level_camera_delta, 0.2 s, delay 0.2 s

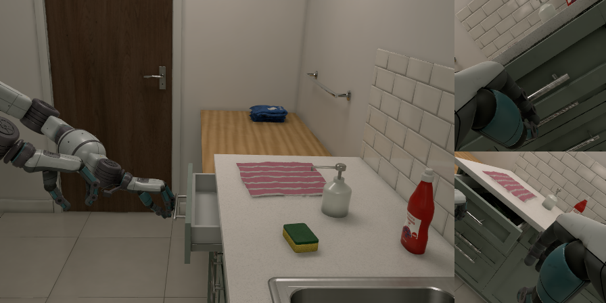R -373 512 1019, 24 97 8, 92 -25 30, 37, tips 21 29 153, 30 87 155, 5 87 155. L -184 721 1366, 48 88 3, -87 48 -6, 0, tips 21 -50 153, 30 -65 154, 6 -61 153. Base. Camera 1503, 2 33 94, 100 -5 0

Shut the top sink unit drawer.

R500501500500500500501t500500500m500500500 L547500502500500499500t501497499i500502499m500497501 B500500500
